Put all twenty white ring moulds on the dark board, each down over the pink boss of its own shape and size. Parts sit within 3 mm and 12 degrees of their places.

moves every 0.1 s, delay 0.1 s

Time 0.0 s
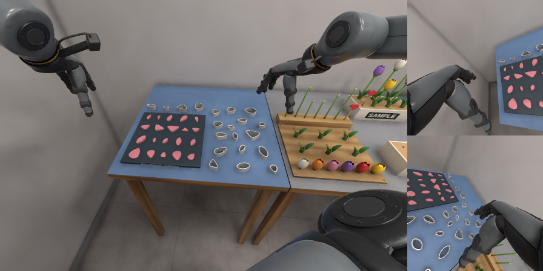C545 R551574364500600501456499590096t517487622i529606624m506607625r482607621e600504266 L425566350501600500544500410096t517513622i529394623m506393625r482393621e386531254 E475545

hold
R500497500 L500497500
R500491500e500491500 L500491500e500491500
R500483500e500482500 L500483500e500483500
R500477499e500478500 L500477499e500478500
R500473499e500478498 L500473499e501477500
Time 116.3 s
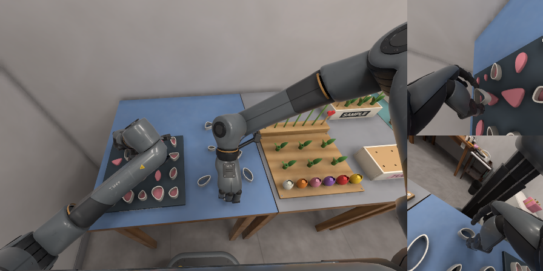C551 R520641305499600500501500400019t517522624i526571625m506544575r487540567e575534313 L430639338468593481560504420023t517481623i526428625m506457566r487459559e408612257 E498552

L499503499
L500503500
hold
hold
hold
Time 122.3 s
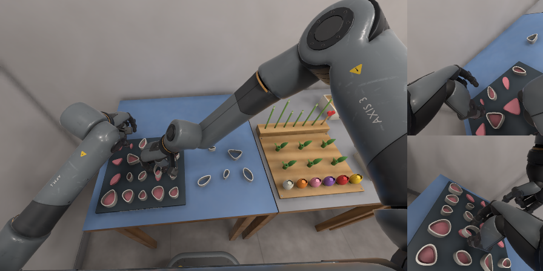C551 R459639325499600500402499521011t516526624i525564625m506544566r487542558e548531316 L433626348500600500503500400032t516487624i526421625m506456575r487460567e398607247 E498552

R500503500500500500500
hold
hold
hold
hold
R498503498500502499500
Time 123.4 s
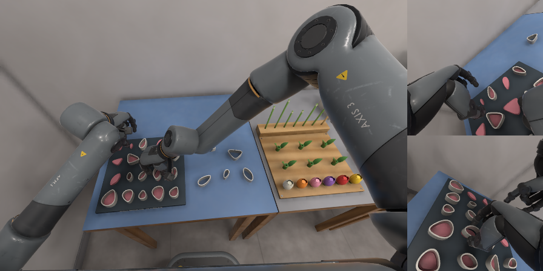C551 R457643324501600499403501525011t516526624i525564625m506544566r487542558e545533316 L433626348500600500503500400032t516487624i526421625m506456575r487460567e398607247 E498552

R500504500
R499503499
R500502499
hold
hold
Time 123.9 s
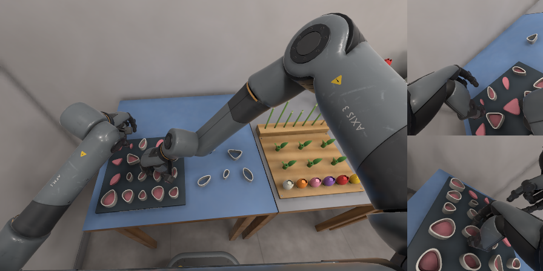C551 R457645324501600500403501525011t516526624i525564625m506544566r487542558e544536316 L433626348500600500503500400032t516487624i526421625m506456575r487460567e397607247 E498552

hold
Rt502506499i500495499 Lt501497500i500503500
Rt501502500i500498500
Rt500499500i500501500 Lt501493499i500507499m500500498r500500498
Rt500498500 Lt500501500i500501500m500500501r500499500
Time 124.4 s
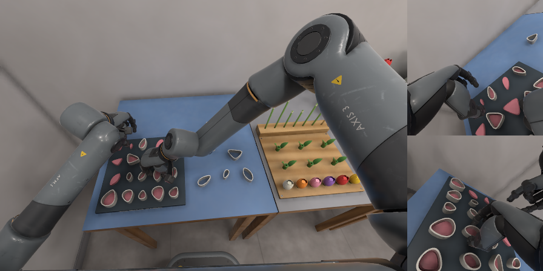C551 R457646324501600500403501525012t516526624i525565625m506544566r487542558e544536316 L433626348500600500503500400028t517484624i526424625m506456575r487460567e397607247 E498552

Rt500498500i500502500 Lt500496500i500504500m500500499
Rt500497500i500502500 Lt499500500i500499500m500500501r500500501
Rt500496500i500505500m500500501r500500501 Lt500499500
Rt500497500m500500505r500499505
Rt500499500m500500506r500498506
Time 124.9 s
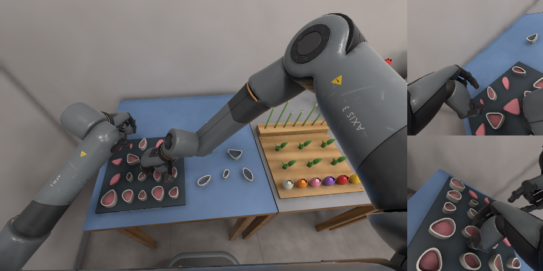C551 R457645324501600500403501525018t516522624i525569625m506544566r487542559e544536316 L433626348500600500503500400024t517482623i526426625m506456575r487460567e397607247 E498552

Rm500500506r500499505
Rm500500505r500500504
Rr500500503
hold
hold
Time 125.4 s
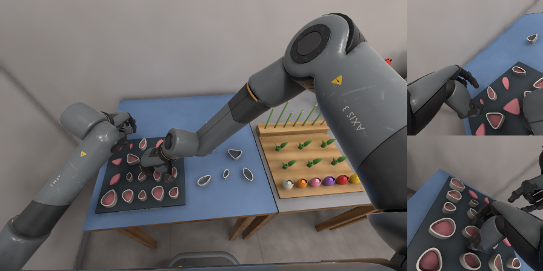C551 R457645324501600500403501525019t516522624i526571625m506544575r487540566e544536316 L433626348500600500503500400025t517482623i526425625m506456575r487460567e397607247 E498552

R500499500
R500496500
R501491500
R501484500
R502479500
R511481501
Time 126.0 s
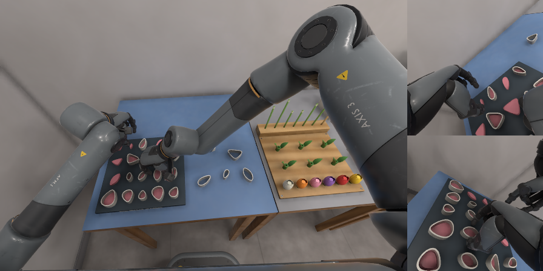C551 R458641323501600500403501525019t516522624i526571625m506544575r487540567e545530315 L433626348500600500503500400025t517482623i526425625m506456575r487460567e397607247 E498552

R522483502
R537483503
R549481504 L503500501
R554482504499500500500 L511502504500498501500
R554482504 L521504509500495501500
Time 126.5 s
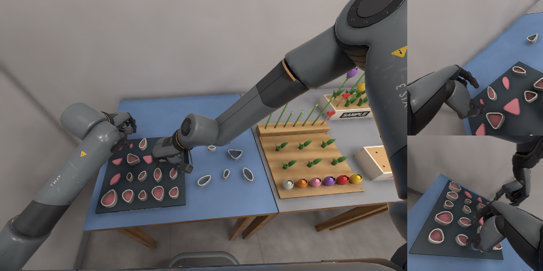C551 R472632325500600500403500525019t516522624i526571625m506544575r487540567e560523313 L434626348500600500503500400025t517482623i526425625m506456575r487460567e398607247 E498552

R554483504 L534507517500491500500
R554484504 L543509522500489500500
R554485504 L548510523500489500500
R554485505 L549510523500488500500
R554486504 L548510523500488500500
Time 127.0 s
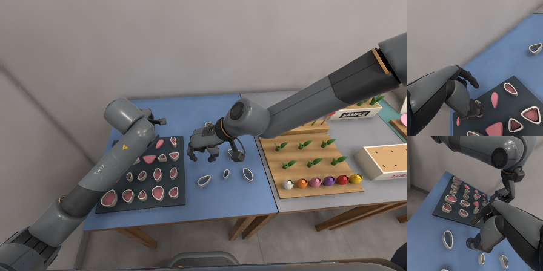C551 R501622327500600500403500525019t516522624i526571625m506544575r487540567e587516302 L452630357499600500519500402025t517482623i526425625m506456575r487460567e410611261 E498552

R554486504499500500500e541499462 L548510523501488500500e538498534
R553487504e541507460 L547510523501489500500
R554488505e539512458 L547509524500489500500
R555488504e535516457 L549510523500489500500e537483534
R555489505e530519457 L549510523501488499500e531474538
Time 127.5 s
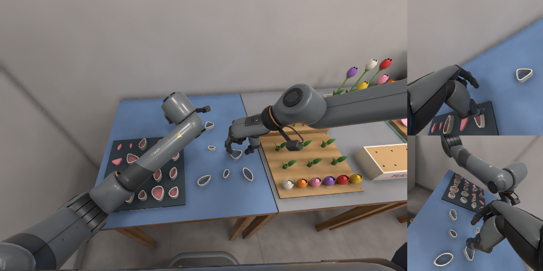C551 R531614329499600500403499525019t516522624i526571625m506544575r487540567e613519276 L480636371499600499542500409025t517482623i526425625m506456575r487460567e436608284 E498552

R555491505e524520460 L547510523501488499500e533468538
R553492505e518517465 L544509523500489499500e543469530
R541495503e510511476 L533507518500491500500e540477517
R527499502e505506487 L522505510500494500500
R512500501 L510504505
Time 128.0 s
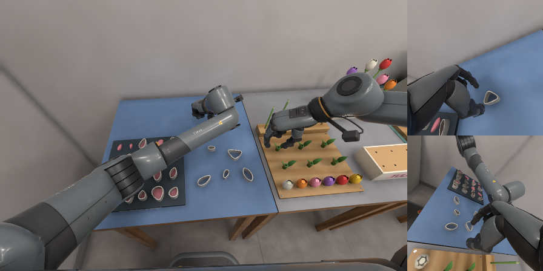C551 R556610331500600500403500525019t516522624i526571625m506544575r487540567e621527260 L501641382499600500559501419025t517482623i526425625m506456575r487460567e455594297 E498552

L502504502
hold
L499502499
L500501500
hold
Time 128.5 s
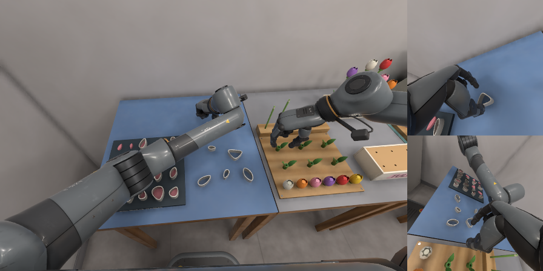C551 R559610332500600499403500525019t516522624i526571625m506544575r487540567e621527260 L503642383499600500560500420025t517482623i526425625m506456575r487460567e457594297 E498552

hold
hold
L500505500500500499500
L500511500
L500515500
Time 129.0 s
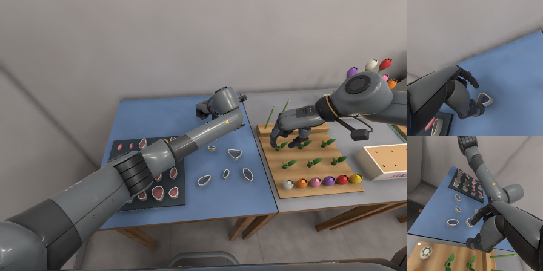C551 R559610332500600499403500525019t516522624i526571625m506544575r487540567e621527260 L503645383500600500560500420025t517482623i526425625m506456575r487460567e457594296 E498552

L500514500
L500510500
L500506500
L500503500
hold
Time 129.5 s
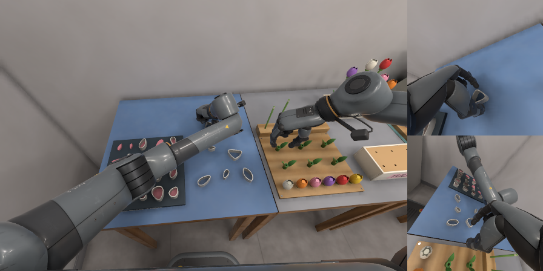C551 R559610332500600499403500525019t516522624i526571625m506544575r487540567e621527260 L504649383500600500560500420025t517482623i526425625m506456575r487460567e458595296 E498552

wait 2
Lt500496500i500504500
hold
Lt500496500i500504500
Lt500496500i500504500
Li500504500
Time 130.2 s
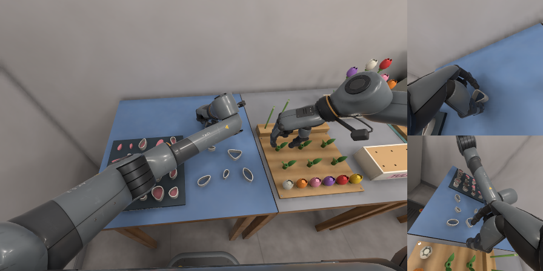C551 R559610332500600499403500525019t516522624i526571625m506544575r487540567e621527260 L504649383500600500560500420018t517478623i526430625m506456575r487460567e458595296 E498552

Lt500497500i500504500
Lt500501500i500502500
Lt500497499i500503499m500500499
Lm500500497r500500497
Lt500495499
R510500500500503500500 L500497500m500500497r500500497
R528500501500509500500 L500493500i500503500m500500497r500500498
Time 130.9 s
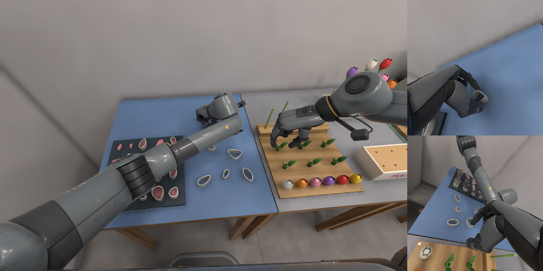C551 R559610332500600499403500525019t516522624i526571625m506544575r487540567e621527260 L504649383500600500560500420015t517476623i525433624m506456572r487460564e458595296 E498552

R540500501500513501500 L500486500t501497500r500499498
R540500500500513501500 L500478499
R529500500500509500500 L497479498500502500500
R513500501 L493487497500506500500
L488494495500511500500
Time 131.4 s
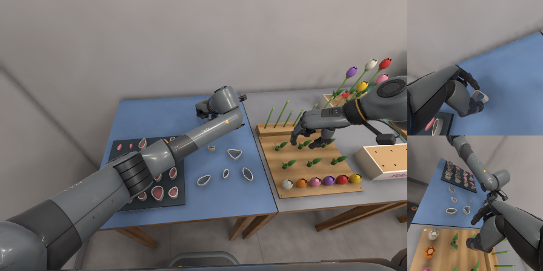C551 R576610332499600500410499543019t516522624i526571625m506544575r487540567e623528249 L503641383500600500558500418015t517476623i525432625m506456569r487459562e453595296 E498552

L484497492500516500500
L482497490500519500500t501496499i500504499m500500499r500500499
L482497489500520500500t501495499i500505499e460508491
L481497490500519500500t500494499
L481498490500519500500i499506498m500500498r500500499
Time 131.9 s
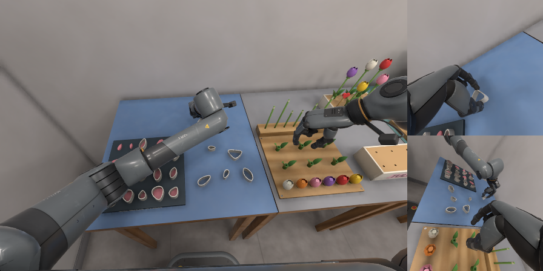C551 R576610332499600499409500542019t516522624i526571625m506544575r487540567e623528249 L494639378500600500530500404014t517475623i525433625m506456569r487459561e434601291 E498552

L481498491500519500500i499507498r500499498
L481498490500520500500t501494499m500499498
L482498490500520500500m500499498r500499498
L482498490500519500500
L481498490499519500500
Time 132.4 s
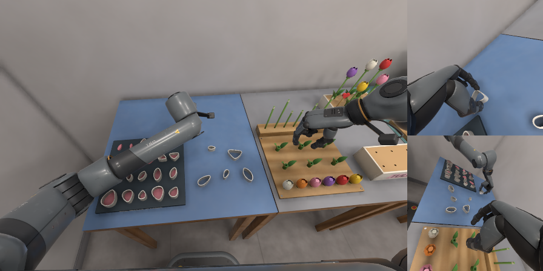C551 R576610332499600499409500542019t516522624i526571625m506544575r487540567e623528249 L484638373500600501493501400015t516475623i525433625m506455566r487458559e417601285 E498552

L481499490499520500500
L481498491500520500500
L481499490500519500500e471487491
L482499490500519500500
L482499490500519500500
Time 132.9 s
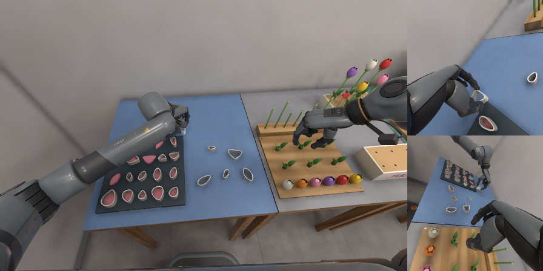C551 R576610332499600499409500542019t516522624i526571625m506544575r487540567e623528249 L474637367500600501458500409015t516475623i525433625m506455565r487457558e402595279 E498552

L481499491500519499500
L481499490499520500500
L482499490499520500500
L482499491500520500500
L481500490500519500500
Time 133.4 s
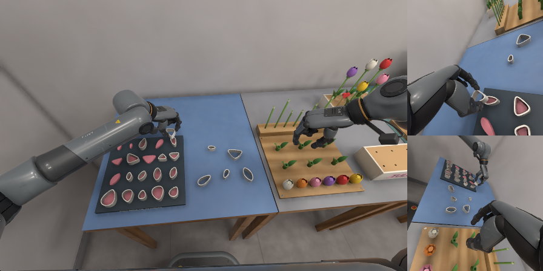C551 R576610332499600499409500542019t516522624i526571625m506544575r487540567e623528249 L465637362500600500428500430015t516475623i525433625m506455565r487457558e391586275 E498552

L481499490500519500500
L481499490500520500500
L482500490500520500500
L482500490499520500500
L482500491499520500500
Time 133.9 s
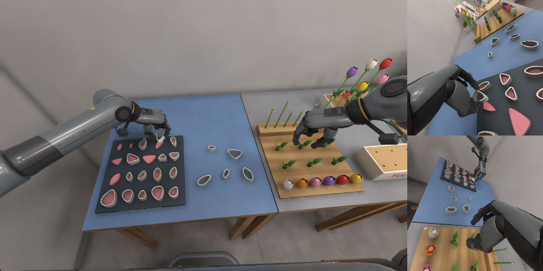C551 R576610332499600499409500542019t516522624i526571625m506544575r487540567e623528249 L455637357500600501408501460015t516475623i525433625m506455565r487457558e386579274 E498552

L482500491500520500500
L481500490500520501500t502493499
L481500490500519501500
L482500490500519500500
L482501490500520500500
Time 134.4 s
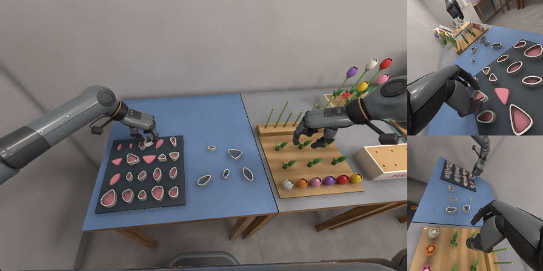C551 R576610332499600499409500542019t516522624i526571625m506544575r487540567e623528249 L445636351500600500400500496015t517475623i525433625m506455565r487457558e385577274 E498552

L482501490500520501500
L482501490500520501500
L482501490500519500500
L482501490500519500500
L481501490499520501500
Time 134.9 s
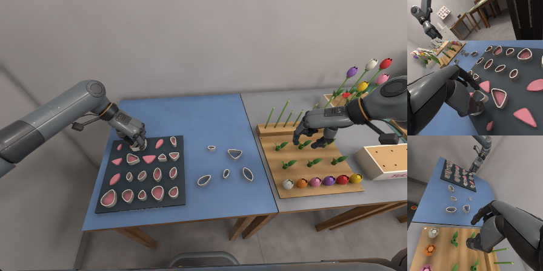C551 R576610332499600499409500542019t516522624i526571625m506544575r487540567e623528249 L435637346501600501405501532015t517475623i525433625m506455565r487457558e385576275 E498552

L482502490499520501500
L482502490500519501500e500494504
L482502490500519501500
L481502490500520501500
L482503490500520500500
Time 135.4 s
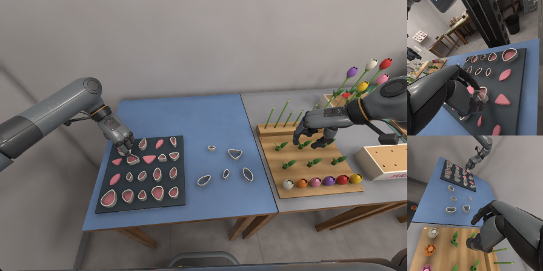C551 R576610332499600499409500542019t516522624i526571625m506544575r487540567e623528249 L426638341500600500421500561015t517475623i525433625m506455565r487457558e385574276 E498552

L482503490500520500500
L484503492500517501500
L489503494500512501500
L494504496500506501500
L498504498500502500500
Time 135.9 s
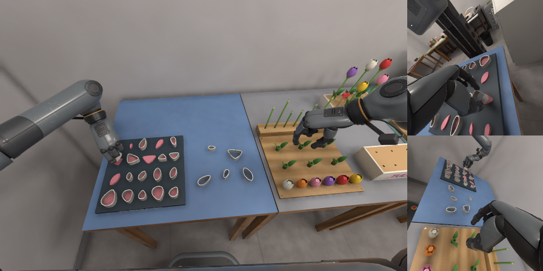C551 R576610332499600499409500542019t516522624i526571625m506544575r487540567e623528249 L417640336500600500445500584015t517475623i525433625m506455565r487457558e385574277 E498552

L499503500
hold
L500501500
hold
hold
hold
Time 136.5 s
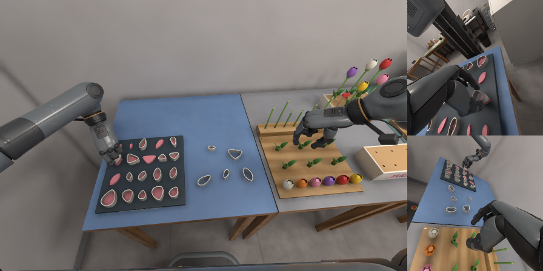C551 R576610332499600499409500542019t516522624i526571625m506544575r487540567e623528249 L417641336500600500446500584015t517475623i525433625m506455565r487457558e385574277 E498552

L500505500499502501500
L500510500499503501500
L500511500499503501500
L500509500
L500506500
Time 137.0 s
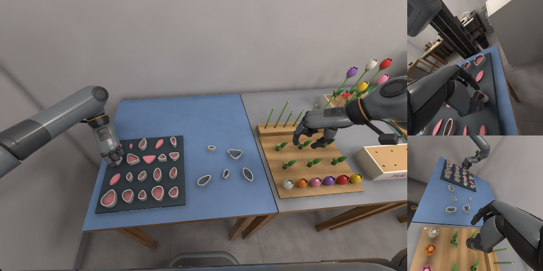C551 R576610332499600499409500542019t516522624i526571625m506544575r487540567e623528249 L417645336499600499449500586015t517475623i525433625m506455565r487457558e387576278 E498552

L500504500
hold
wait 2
Lt501497499i500503499
Lt500499500i500501500
Lt500501500i500499500
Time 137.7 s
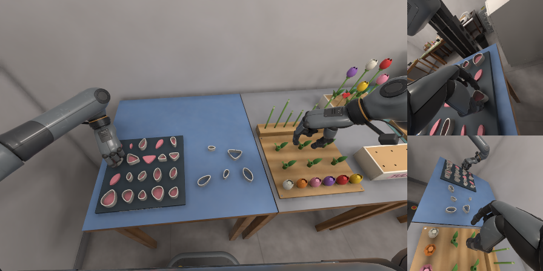C551 R576610332499600499409500542019t516522624i526571625m506544575r487540567e623528249 L417646336499600499449500586015t517476623i525433625m506455565r487457558e388577278 E498552

Lt500502500i500498500
Lt500502500i500498500
Lt500503500i500497500
Lt500503500i500497500m500501502r500501502
Li500497500m500501505r500501505
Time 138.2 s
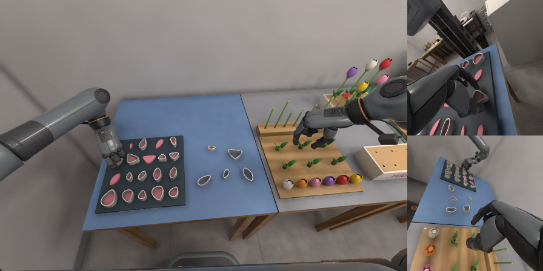C551 R576610332499600499409500542019t516522624i526571625m506544575r487540567e623528249 L417646336499600499449500586020t517479623i526429625m506455566r487458559e388577278 E498552

Lm500500506r500502506
Lm500500506r500501505
L500498500m500500505r500501504
L500494500
L500488500
